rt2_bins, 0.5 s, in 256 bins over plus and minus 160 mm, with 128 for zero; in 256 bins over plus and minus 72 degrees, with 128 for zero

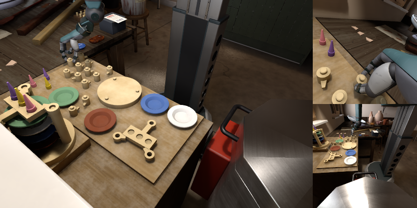R 477 -330 766, 31 14 -94, 41 -91 0, 12, tips 15 27 124, 15 65 125, 6 44 74. Camera 912 448 1294, -60 -40 -70, -60 80 5

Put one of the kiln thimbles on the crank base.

0 129 128 127 123 139 143 255 128 128 128 128 128 128 128 128 127
